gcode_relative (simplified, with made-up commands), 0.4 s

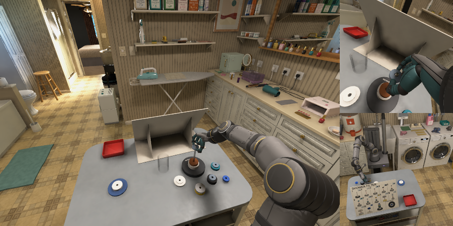R 539 -101 1006, -2 38 -92, 100 6 0, 17, tips 14 19 90, 14 59 91, 5 37 56. Base. Camera 28 139 1537, 84 -19 -51, -22 -98 0

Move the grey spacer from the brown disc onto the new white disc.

G91 G1 X-2.2 Y32.6 Z15.7 A0.5 B0.2 C4.1 S1.8
